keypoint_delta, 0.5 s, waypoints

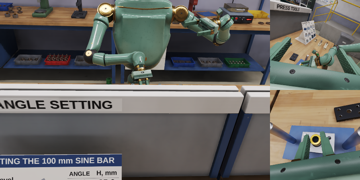R 89 725 1151, 24 66 -71, -94 -1 -33, 24. L 320 380 1235, -92 7 -39, -40 -13 91, 110. Base. Camera 806, 2 53 85, 100 -4 0

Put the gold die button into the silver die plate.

R500513497478502495524503511 L500500500 B500500500
